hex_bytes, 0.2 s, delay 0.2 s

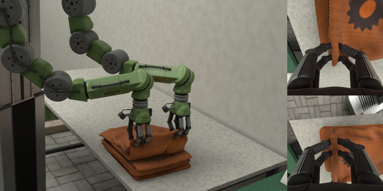R 31 639 1226, 3 100 -6, -51 7 86, 3, tips 18 -10 145, 18 9 145, -18 9 144, -18 -11 145. L 199 638 1326, 3 100 -6, -51 7 86, 4, tips 19 10 145, 18 -10 145, -18 -10 145, -18 10 145. Base. Camera 775, 3 34 94, 100 -8 0

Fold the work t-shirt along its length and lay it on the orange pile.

8027628B37997FD801FFF8008008008008008008008008008008008008037628AF797800801FFF800800800800800800800800800800800800800800800
